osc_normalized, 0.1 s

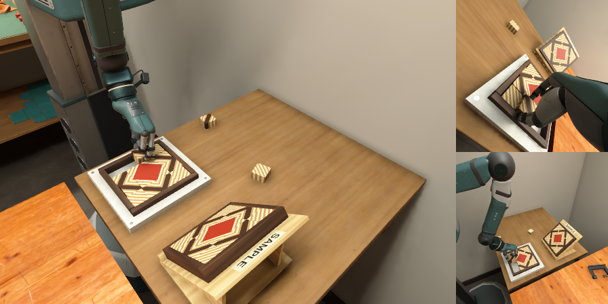R 350 -101 51, -5 -18 -98, 99 -10 -3, 21, tips 15 22 125, 15 70 125, 7 45 64. Base. Camera 913 -381 575, -51 54 -67, 73 68 0

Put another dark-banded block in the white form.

[0.000, 0.000, 0.000, 0.000, 0.000, 0.000, 0.58, 0.000, -0.019, 0.000, -0.001, 0.020, 0.000, 0.000, 0.000, 0.000, 0.000, 0.000, 0.000]
